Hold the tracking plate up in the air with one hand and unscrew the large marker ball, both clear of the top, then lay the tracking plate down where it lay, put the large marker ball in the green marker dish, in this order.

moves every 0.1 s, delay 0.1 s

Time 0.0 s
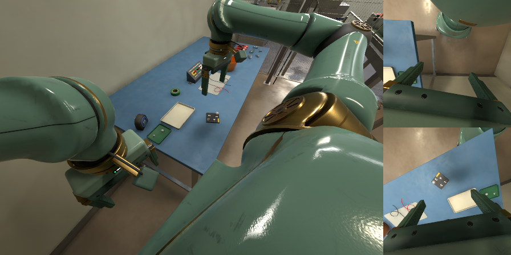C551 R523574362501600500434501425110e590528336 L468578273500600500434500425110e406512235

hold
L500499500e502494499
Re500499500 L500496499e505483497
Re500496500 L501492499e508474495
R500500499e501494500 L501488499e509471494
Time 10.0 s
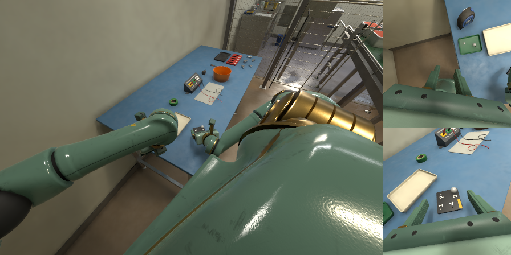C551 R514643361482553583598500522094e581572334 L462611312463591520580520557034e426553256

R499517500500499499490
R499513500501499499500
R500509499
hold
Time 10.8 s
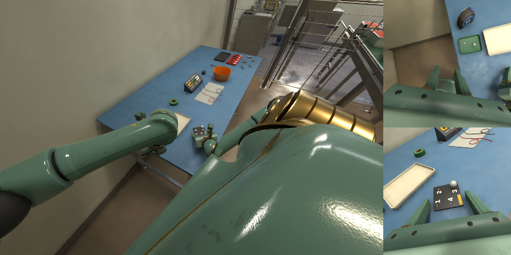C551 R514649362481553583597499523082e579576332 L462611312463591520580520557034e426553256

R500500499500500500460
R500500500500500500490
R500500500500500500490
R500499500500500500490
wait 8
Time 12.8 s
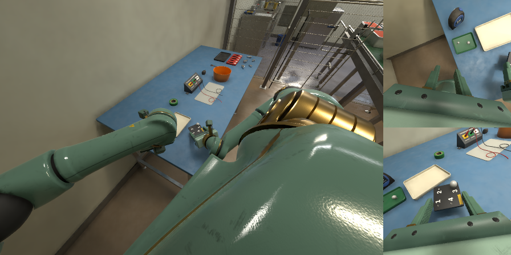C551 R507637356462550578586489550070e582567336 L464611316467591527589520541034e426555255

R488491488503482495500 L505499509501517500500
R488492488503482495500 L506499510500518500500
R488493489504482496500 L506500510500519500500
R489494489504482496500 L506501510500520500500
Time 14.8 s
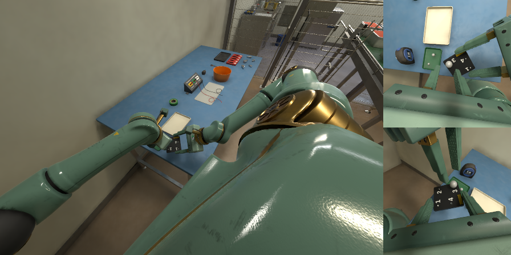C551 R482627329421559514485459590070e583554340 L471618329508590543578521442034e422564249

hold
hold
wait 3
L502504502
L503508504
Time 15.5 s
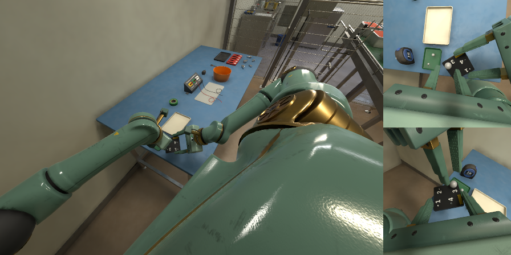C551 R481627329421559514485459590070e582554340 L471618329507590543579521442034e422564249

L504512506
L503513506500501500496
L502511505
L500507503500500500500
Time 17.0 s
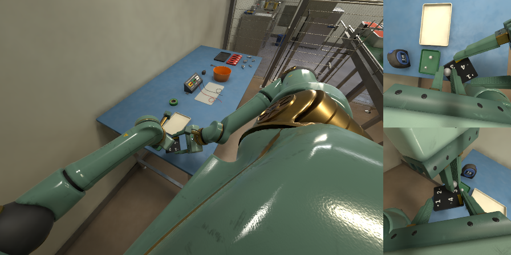C551 R482627329421559514485459590070e582554340 L473625333508590542578521441017e426568250

L500500500496447475500
L500500500496446475500
L501500499496446475500
L501500499496446475500e508516494
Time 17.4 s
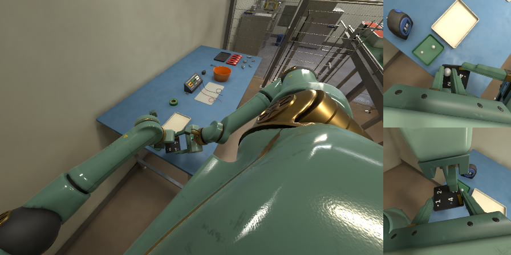C551 R482627329421559514485459590070e582554340 L473625333508590542599488506017e428572249

L501500499496447475500
L500500500496447475500
L500500500496446475500
L501500499496446475500
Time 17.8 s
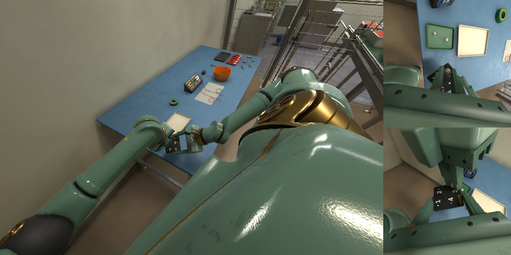C551 R482627329421559514485459590070e582554340 L473625333508590542556461573017e431578247

L501500499496446475500
L501500499496446475500
L501500500497446475500
L501500500497447475500
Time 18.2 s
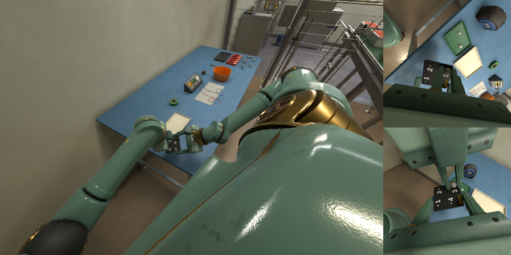C551 R482627329421559514485459590070e582554340 L473625333507590542462464585017e438585244

L501500499497447475500e512511495
L500500499496446475500e507506497
L500500500496446475500e502502499
L501500500496446475500e500500500
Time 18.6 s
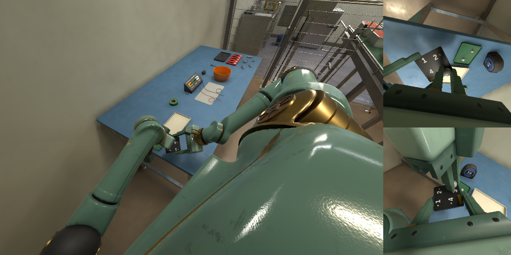C551 R482627329421559514485459590070e582554340 L473625333508590542405494531017e441588243

L501500500497446475500e498499500
L501500499497446475500e499500499
L500500499496447475500e499500500
L500500499496450476500e501500500
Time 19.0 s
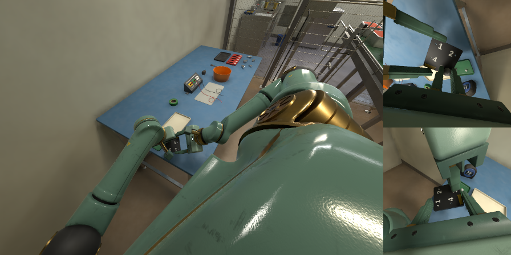C551 R482627329421559514485459590070e582554340 L473625333507590543410525464017e441588243

L501500500498468485500
L501500499499488494511
L501500499
hold
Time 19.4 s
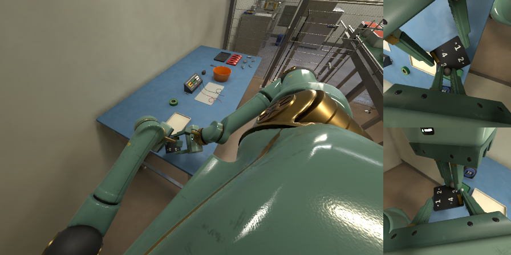C551 R482627329421559514485459590070e582555340 L473625332508590542445539426027e441588243

hold
L500499500501504502500
L500499500502522511500
L500499500503542520500e484488506
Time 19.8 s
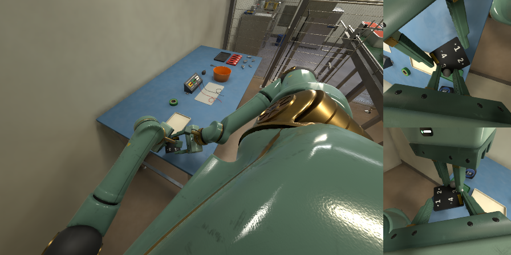C551 R481627329421559514485459590070e582555340 L473625333508590543434536435028e440587243

L499500500504552524500
L499500499504553525500
L500499499504553525500
L500499500503554525500
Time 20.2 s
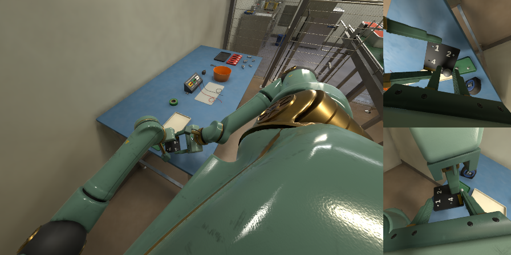C551 R482627329421559514485459590070e582554340 L473625332507590543401511494028e435583245

L500500500503554525500
L500500500504554525500
L499499499504553525500
L500499499504553525500
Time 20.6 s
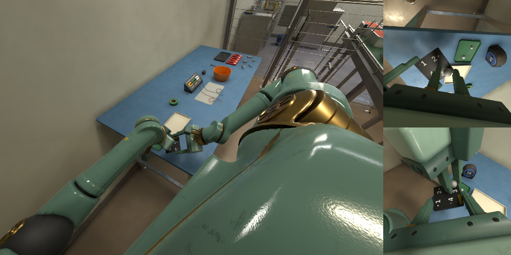C551 R482627329421559514485459590070e582554340 L473625332507590542437471572028e430576248

L500499500504554525500
L500499500504554525500
L500500500504554525500
L500500499504554525500
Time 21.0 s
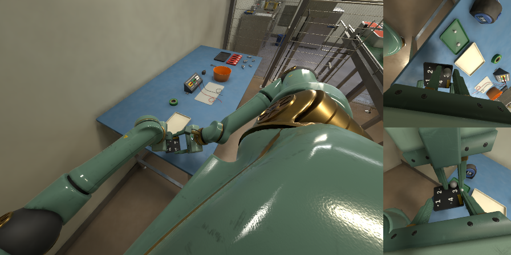C551 R482627329421559514485459590070e582554340 L473625332508590542507457590028e428572249

L500499500504553525500
L500499500504553525500
L501499500504554525500
L500499499504554525500
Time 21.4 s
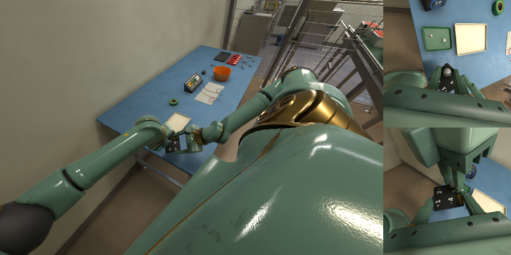C551 R482627329421559514485459590070e582554340 L473625333508590542581470551028e426567251

L500499499504554525500
L500500500504553525500
L500500500504553525500
L500499500504550523500
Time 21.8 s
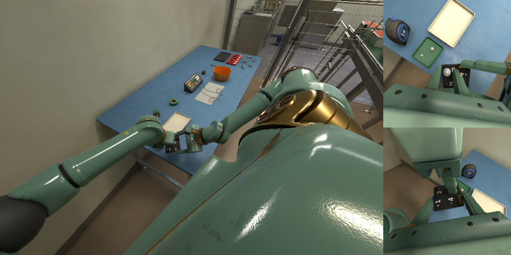C551 R482627329421559514485459590070e582554340 L473625333507590542594508466028e426562252

L500499499503532515500
L500499499501512506472
L500500499500502501500
L500500500
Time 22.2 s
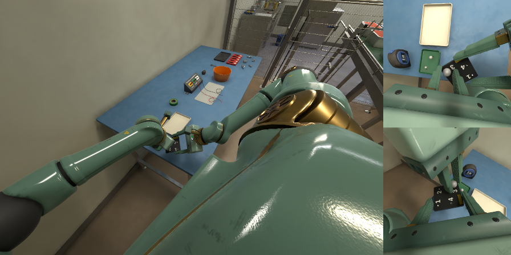C551 R482627329421559514485459590070e582554340 L473625332507590542578521441017e425561253

hold
hold
hold
L500500499498478490500
L500500499497456479500e501504499
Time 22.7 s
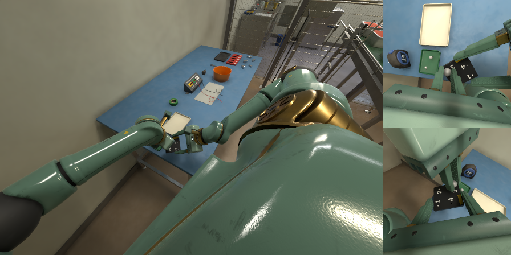C551 R482627329421559514485459590070e582554340 L473625332508590542585516450017e425561252

L500500500496447475500
L500500500496447475500
L501500499496446475500
L500500500496446475500
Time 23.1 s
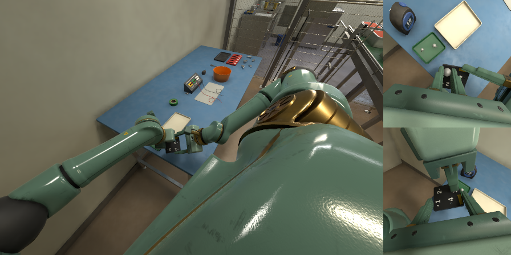C551 R482627329421559514485459590070e582555340 L473625333508590542597484516017e426564252

L501500500496446475500
L500500500496446475500
L500500499497446475500
R500499499 L500500499496447475500
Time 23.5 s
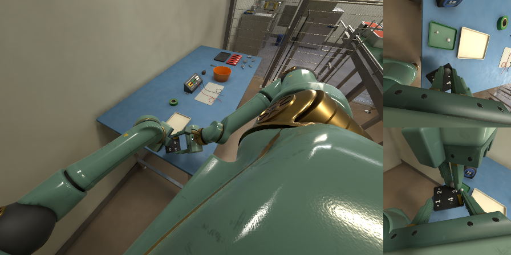C551 R482627329421559514485459590070e582555340 L473625333508590542546459579017e427568250

L501500499496447475500
L501500500496446475500
L501500500497446475500
L500500500497446475500e504511496
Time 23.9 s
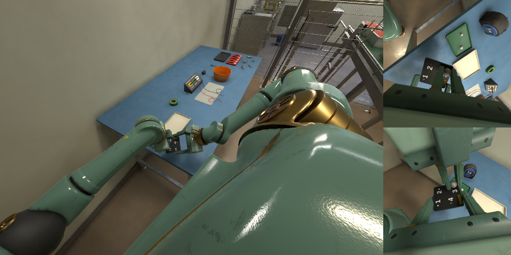C551 R482627329421559514485459590070e582554340 L473625333507590542462464585017e429573249

L500500500497447475500
L500500500496447475500
L500500500496446475500
L501500499497446475500
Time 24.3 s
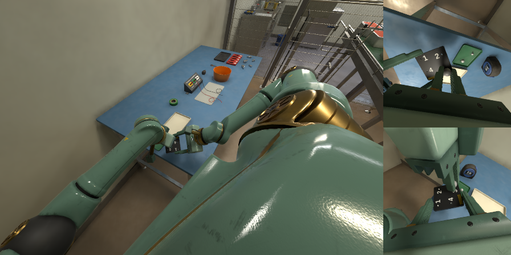C551 R482627329421559514485459590070e582554340 L473625333508590542405494531017e431578247

L500500499497446475500
L500500500496446475500
L500500500496446475500
L501500500496450477500e513510496
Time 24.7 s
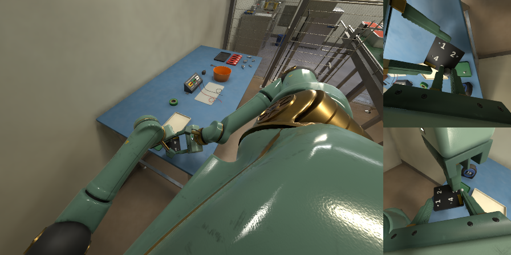C551 R482627329421559514485459590070e582554340 L473625333508590542422532446017e438586244

L501501499498468485500
L500500499500488495511
hold
hold
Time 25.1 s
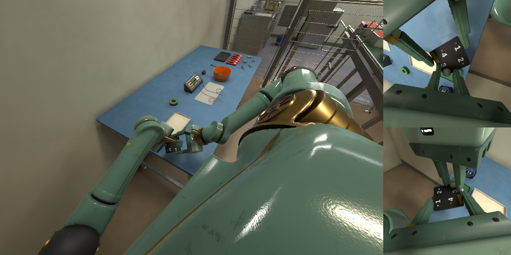C551 R482627329421559514485459590070e582554340 L473625332507590543445539426028e440587243

hold
L500500500500504501500
L500500500501522510500
L500499500503542520500
L500499500504552524500
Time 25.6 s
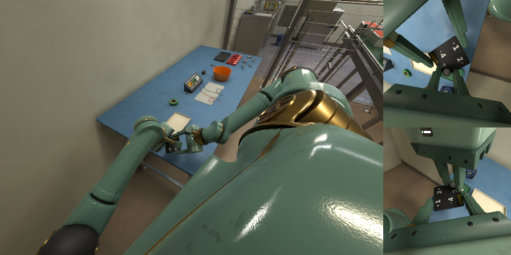C551 R482627329421559514485459590070e582554340 L473625332508590542434536435028e439587244

L500499500504553525500
L500499499504553525500
L500499499504554525500
L500500500503554525500
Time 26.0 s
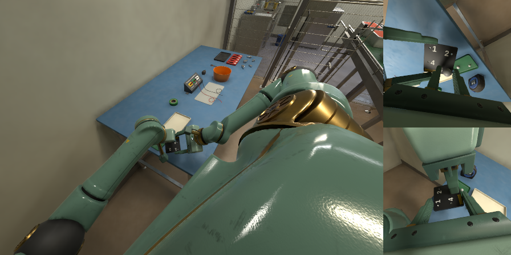C551 R482627329421559514485459590070e582554340 L473625332507590543401502514028e432580246

L499500500503553525500
L500499500504554525500
L500499499504554525500
L500499499504553525500
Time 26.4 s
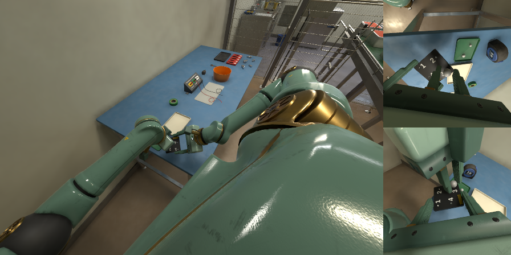C551 R482627329421559514485459590070e582554340 L473625333508590543446468578028e429574248

L500499500504553525500
L500499500504554525500
L500500500504554525500
L500500499504554525500
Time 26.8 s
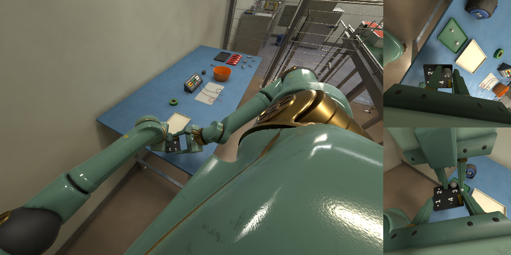C551 R482627329421559514485459590070e582554340 L473625333508590542518457588028e427571249

L500499499504553525500
L500499500504553525500
L500499500504554525500
L500499500504554525500
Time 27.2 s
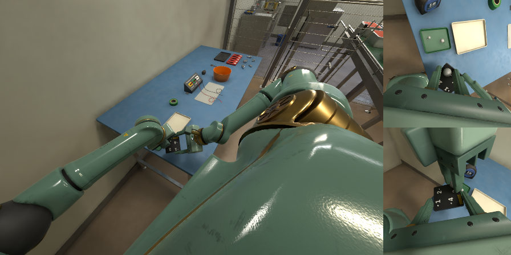C551 R482627329421559514485459590070e582554340 L473625332508590542587473542028e426566251

L500499500504554525500
L500500499504554525500
L500499499504550523500
L500499499502531515500
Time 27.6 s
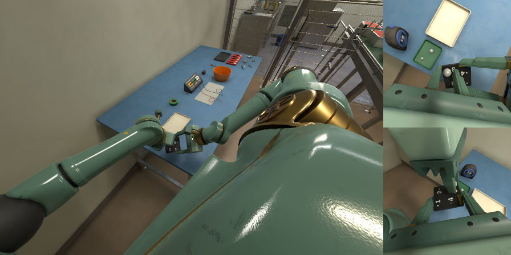C551 R482627329421559514485459590070e582554340 L473625333508590542593508465028e425562252

L500499500501512506472
hold
hold
hold
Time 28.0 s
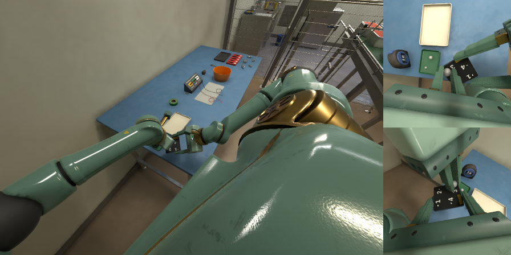C551 R482627329421559514485459590070e582554340 L473625333508590542578521441017e425561253

hold
hold
L500500499498478489500
L500500499497456479500e500504499
L500500500496447475500
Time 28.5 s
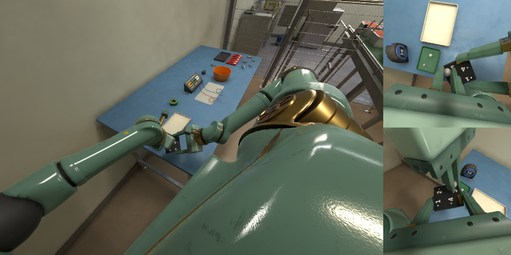C551 R482627328421559514485459590070e582554340 L473625332508590542590511459017e425561252

L500499500496447475500
L500500499496446475500
L500500499496446475500
L500500500496446475500
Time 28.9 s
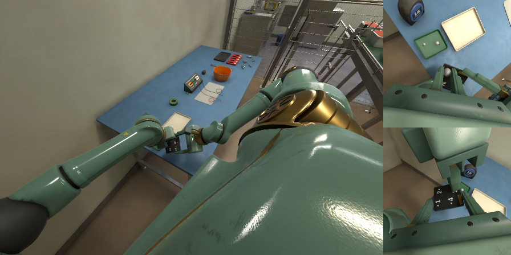C551 R482627329421559514485459590070e582554340 L473625332508590542590476535017e426564251

L501500500496447475500
L501500500496447475500
L501499499496446475500
L500499499497446475500
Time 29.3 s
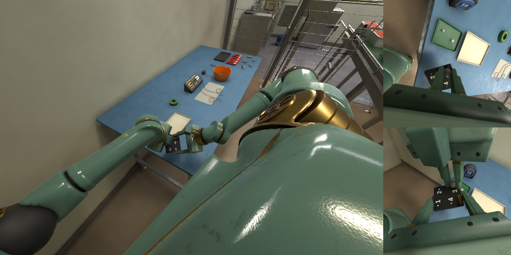C551 R482627329421559514485459590070e582554340 L473625332507591542516458589017e427570250

L501500500497446475500
L501500500497446475500
L501500500497447475500
L501500499497447475500e505511495
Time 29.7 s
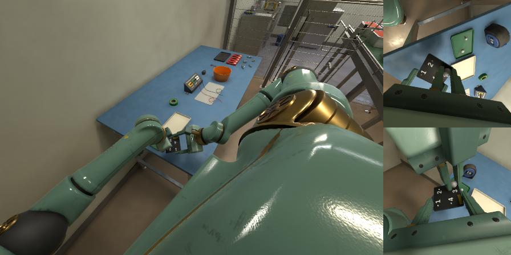C551 R482627329421559515485458590070e582554340 L473625332507591542443469576017e429574248

L500500499497446475500
L500500500497446475500
L500500500496446475500
L501500500496446475500
